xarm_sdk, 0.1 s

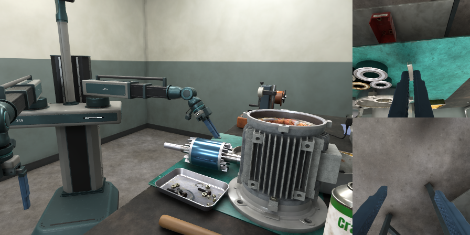R 788 15 786, 0 0 -100, 0 100 0, 80. L 489 741 841, 45 46 -77, -71 71 0, 7. Camera 1383 345 1164, -95 21 -24, 22 98 1
right.set_servo_cartesian([788.2, 15.3, 785.8, -179.9, -0.1, -180.0])
right.set_gripper_position(850)
left.set_servo_cartesian([488.6, 741.0, 841.2, 179.7, 39.9, -135.2])
left.set_gripper_position(71)

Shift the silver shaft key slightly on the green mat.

right.set_servo_cartesian([788.3, 15.6, 785.3, -180.0, -0.1, -180.0])
left.set_servo_cartesian([499.0, 750.5, 831.4, 180.1, 36.7, -134.5])
left.set_gripper_position(0)
